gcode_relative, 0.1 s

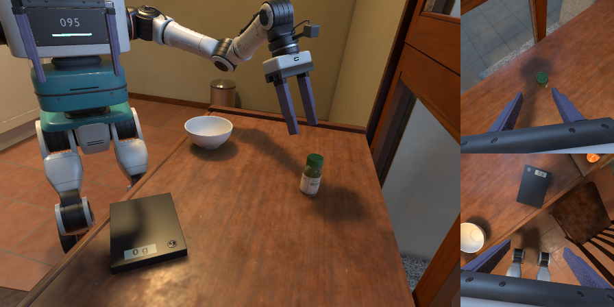R 471 -9 277, 0 0 -100, 0 -100 0, 128. L 664 438 160, 43 12 -89, 27 -96 0, 70. Camera 1121 -28 436, -75 43 -50, 48 88 4

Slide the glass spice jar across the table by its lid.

T2 G91 G1 X14.8 Y-1.8 Z-0.1 A-0.5 B0.9 C-0.2 S66.1
